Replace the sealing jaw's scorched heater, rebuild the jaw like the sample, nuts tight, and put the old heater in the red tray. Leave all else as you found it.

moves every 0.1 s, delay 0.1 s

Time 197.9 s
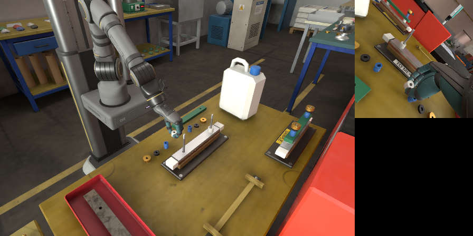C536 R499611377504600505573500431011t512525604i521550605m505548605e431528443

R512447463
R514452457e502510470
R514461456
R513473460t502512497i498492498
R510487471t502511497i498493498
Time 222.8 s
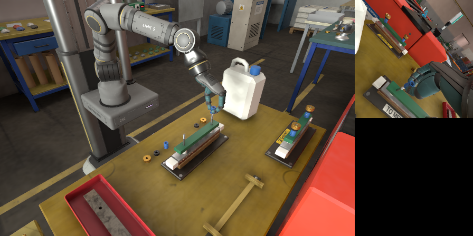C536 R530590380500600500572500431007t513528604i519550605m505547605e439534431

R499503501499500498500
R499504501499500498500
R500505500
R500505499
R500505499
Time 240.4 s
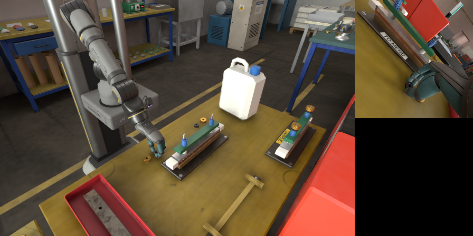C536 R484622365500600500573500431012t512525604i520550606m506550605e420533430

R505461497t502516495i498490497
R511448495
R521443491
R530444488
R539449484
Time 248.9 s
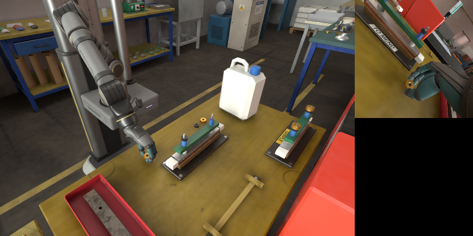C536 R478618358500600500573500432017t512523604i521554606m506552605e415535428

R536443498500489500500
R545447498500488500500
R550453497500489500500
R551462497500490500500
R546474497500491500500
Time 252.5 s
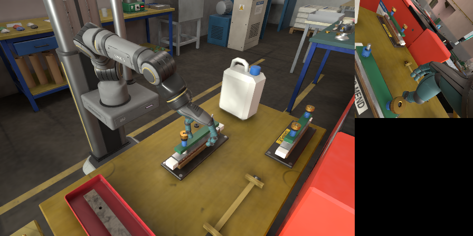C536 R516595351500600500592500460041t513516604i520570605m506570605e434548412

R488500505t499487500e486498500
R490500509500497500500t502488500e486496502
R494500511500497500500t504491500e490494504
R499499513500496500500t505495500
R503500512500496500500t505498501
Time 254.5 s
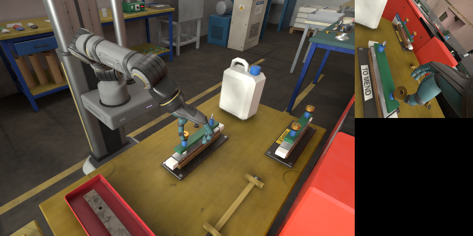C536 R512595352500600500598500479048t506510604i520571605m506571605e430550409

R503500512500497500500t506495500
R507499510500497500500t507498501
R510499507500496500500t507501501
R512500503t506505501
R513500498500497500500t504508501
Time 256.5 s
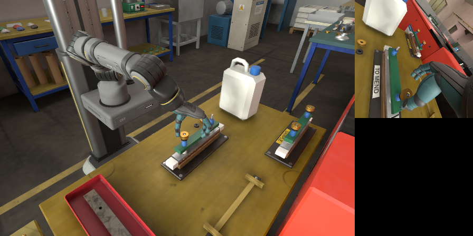C536 R512595357500600500600500500058t509500604i520571605m506571605e429552408

R510500501t503507500
Rt500509500
Rt497511500
Rt495509500
Rt493508500
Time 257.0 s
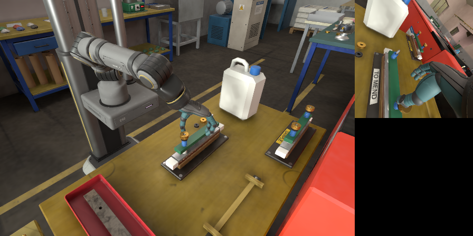C536 R516595359500600500600500502054t519503604i520571605m506571605e432553408

Rt492505500
Rt491503500
R500501497t490501500
R502501496t489499500
R504501495t489498500
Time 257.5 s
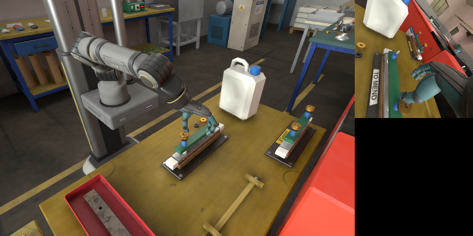C536 R516595359500600500600500502047t518511604i520571605m506571605e432553408

R504501493t488497500
R503501491t488495499
R501501490t491492499
R499501490t494490499
R497501491t497489499
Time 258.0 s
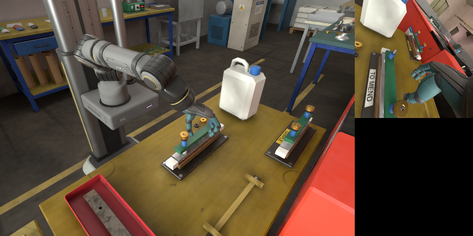C536 R518595357500600500600500502044t508514604i520571605m506571605e435555407

R496500492t500489500
R495500493t503488500
R494500494t506490500
R493500495t508492500
R492500497t508494500
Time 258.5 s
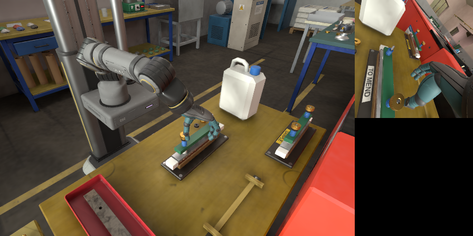C536 R517595354500600500600500502053t505505604i520571605m506571605e436556406

R492499498t509497500
R492499500t509499501
R493499501t508501501
R493499503t507503501
R494500504t506504500
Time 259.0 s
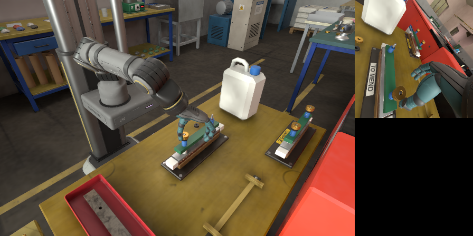C536 R514595353500600500600500502058t512500604i520571605m506571605e433556406

R495499506t505505500
R497499507t504506500
R498499507
R500500507t503506501
R502500508t503507501
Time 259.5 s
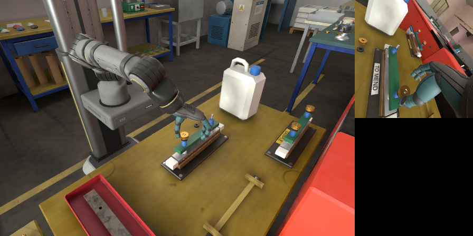C536 R512595355500600500600500502055t514503604i520571605m506571605e430554407

R504499507t503508501
R505499507
R507499505t503509500
R508500504t502511500
R509500503t502512500
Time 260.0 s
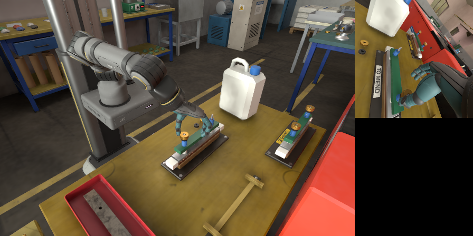C536 R512595358500600500600500502056t514502605i520571605m506571605e429552408

R510500502t502514500
R501500500500500500500t501516500
Rt500518499
Rt499520499
Rt499518499
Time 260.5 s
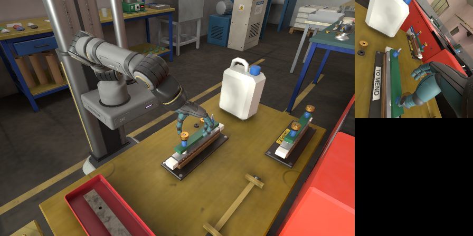C536 R513595358499600500600501502056t515502604i520571605m506571605e430552408

Rt498518499
Rt498518499
Rt497514500i500499500m500499500
R501499507t497505500i500495500m500495500
R498499516t498503500
R491500514t499502500i500495500m500495500
R483501503t500505500i500499500m500499500
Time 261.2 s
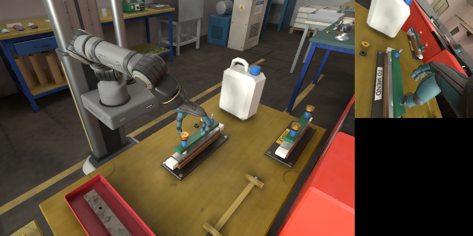C536 R513595360500600500600500502049t513505604i520567605m506567605e428551409

R481502488t500510500i500496500m500497500
R484502478t500504500i500499500m500499500
R490501479t500505500
Rt500505500i500497500m500497500
Rt499500500i500501500m499500500
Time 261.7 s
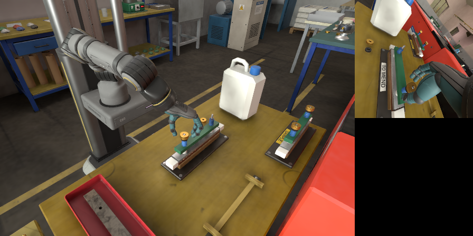C536 R507596357500600500600500502039t513512604i520564605m506564605e425551409

Rt500501500i500501500
Rm500501500
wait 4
R501500500
hold
hold
hold
Rt500504500i500496500m500496500
Rt500505500i500495500m500495500
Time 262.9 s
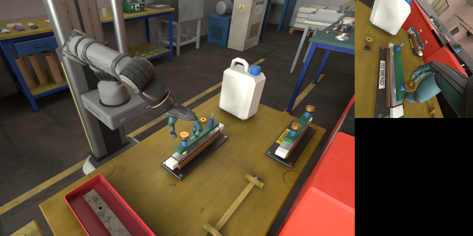C536 R506596356500600500600500502037t513514604i520565605m505564605e426552408

Ri500495500
R500499500t500504500i500495500m500495500
Rt500504500i500495500m500495500
Ri500495500m500495500
Rt500504500i500494500m500495500
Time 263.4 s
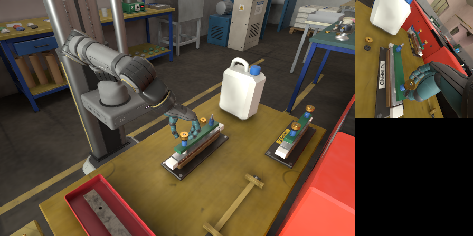C536 R506596356500600500600500502023t513521604i520557606m505557605e426552408

Rt500504500i499500500m500501500
Rt500504500m500501500
Rt500505499i499495499m500496499
Rt500511496i499490497m500491497
R500500500t501517494i499486496m499488495
R500500500500503500500t501517494i499488496m499490496
R499500500500511500500
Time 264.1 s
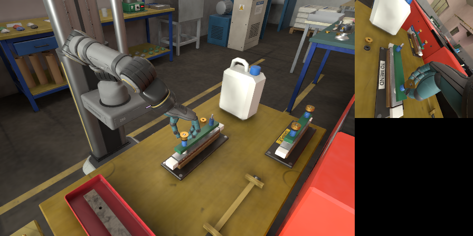C536 R507596356500600500600500502017t513524604i520555605m505554605e426552408

R499499500500519500500
R499499500500525500500i498490497
R499499500500527500500
R499499499500528500500
R499499499500528500500t505517494
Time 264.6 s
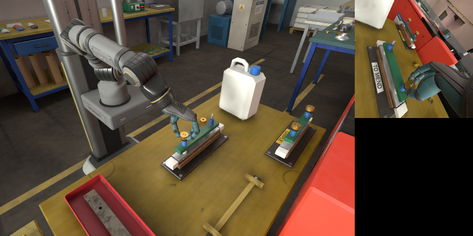C536 R507596356499600500596501473017t510524604i521554605m505554605e424545413

R499499499500528500500
R499499499499526500500
R499499499499521500500t507517495
R499499499499516500500
R499499499500512500500
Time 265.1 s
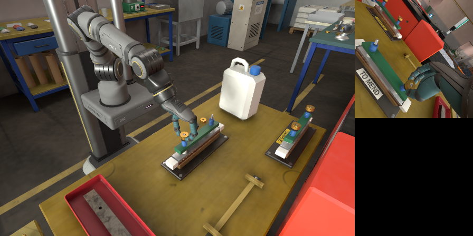C536 R507596356500600500581500441017t509524604i521553605m505554605e428537423

R499499499500510500500
R499499499500510500500t509517494m500490496
R499499499500510500500
R499499499500510500500
R499499499500510500500
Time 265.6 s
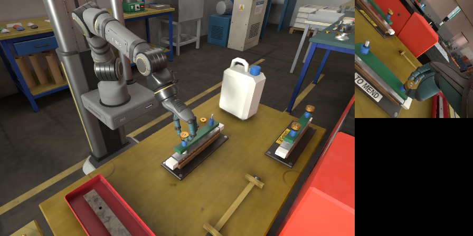C536 R507596356500600500571500430017t510524604i521553605m506554605e431535426

R500500500500500500500
Rt510518494i497490497
hold
hold
hold
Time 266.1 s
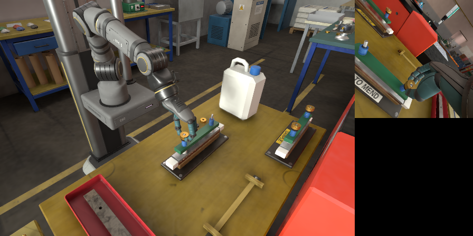C536 R507596356500600500571500429017t510524604i521553605m506554605e431535427

Rt510517494i498491497
Rt505508498i499496499m499495498
Rt500499500i500501500m500500501
Rm500501500
Rt501499500i500502500m500502500
R499500499t501498500i500502500m500502499
Rt501497500i500503500m500503500
R499499499t502493501i499508500m500506500
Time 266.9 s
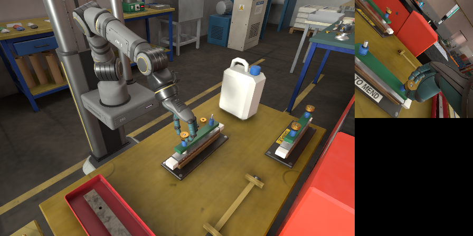C536 R507596356500600500571500429022t510521604i521556605m505557605e431535427

R500496500t502495501
R500489500i499505500
R500482501t501499500
R501479504
R503480510
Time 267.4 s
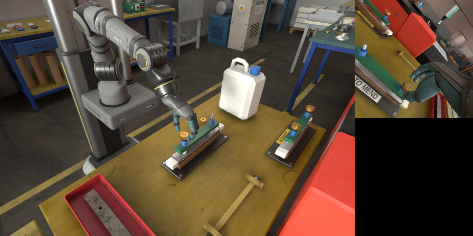C536 R506592356500600500570500429034t512516605i520563605m506563605e431534428

R508489525
R513498541500499500500
R516507553
R517514558
R517519559501499500500
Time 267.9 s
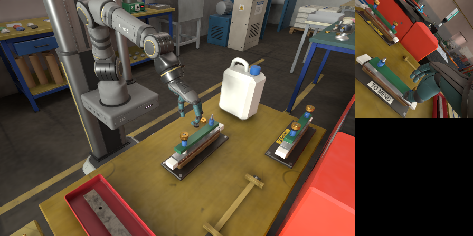C536 R511590370500600499571500430034t512516604i520563605m506563605e432530436

R518522559
R517526557
R516530554500499500500
R513535545
R510537535
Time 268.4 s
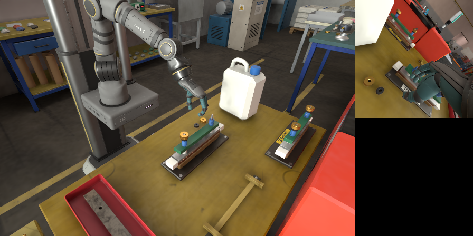C536 R518601395500600500572500430034t512516604i520563605m506563605e434527448

R507533521501499500500
R504525510
R501515503
hold
hold
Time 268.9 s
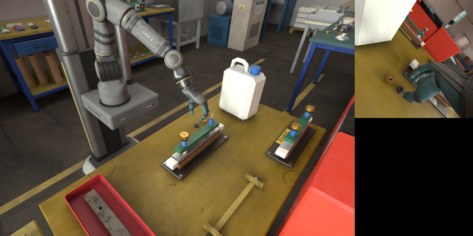C536 R520612402500600500572500431034t512516604i520563605m506563605e437527447

R500500499
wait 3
R500506499t501501500i500499500m500499500
R500512498i500498500
R500520498t500501500
R500524499i500499500
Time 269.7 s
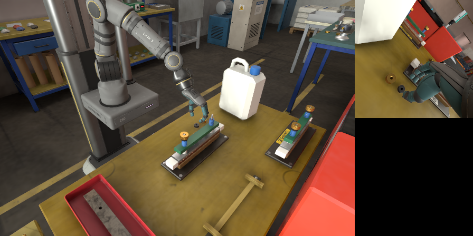C536 R520614402500600500572500431033t513516604i520562605m506562605e437528446

R500523499
R500517500
R499510500
hold
hold
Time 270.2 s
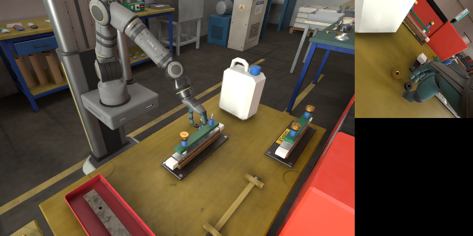C536 R520622402500600500572500431032t513517604i520561605m505562605e441529442

hold
Rt500503500i500497500m500497500
Rt500505500i500495500m500495500
Ri500495500m500495500
Rt500505500i500494500m500495500
Rt500504500i500494500m500495500
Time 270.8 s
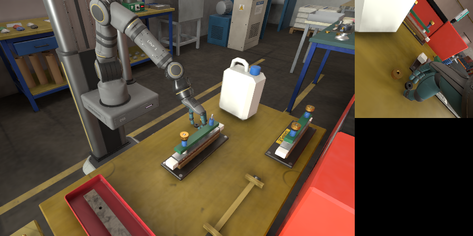C536 R520622402500600500572500431025t513521605i520558606m505558605e441529443

Rt500504500i500494500m500495500
R500501499t500504500i500493500m500495500
Rt500504500i500493500m500495500
Rt500499500i500498499m500494500
Rt500504499i499495498m500498499
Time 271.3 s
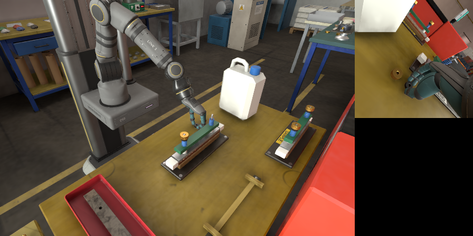C536 R520622401500600500572500431015t513524605i520552607m506552606e441529442

Rt501511497i499493498m500497498
Rt502518494i498491497m499496497
R500499499t502520494i498491497m499494497
R500491499i498490497
R500479498
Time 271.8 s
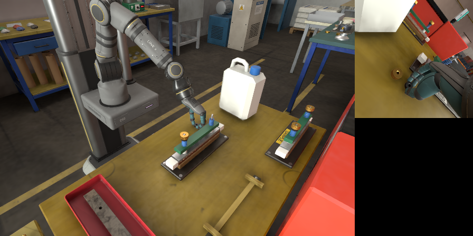C536 R520622402500600500572500431012t511526604i520551606m505549605e441529442

R502461494t503512496i499491497m500496498
R505448489t503511497
R509442480e489498501
R513443472e495502490
R516449464e501507478
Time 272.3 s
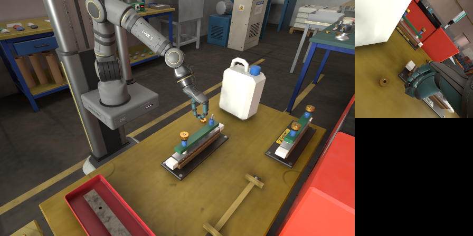C536 R522607398500600500572500431011t512526604i521551606m505549604e436528445

R518455459e507511471
R517468460t503514496i497491497e510513469
R514480466t504516495i497490497e511513473
R509495478t504518494i497489496m500495498e508510481
R505505488
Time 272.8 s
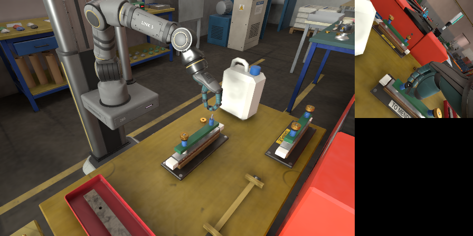C536 R529589383500600501572501431012t512526605i520551606m505549604e439532435

R502508496t503515495i498489496m500496498
Rt502512496i498491497m500497499
hold
hold
hold
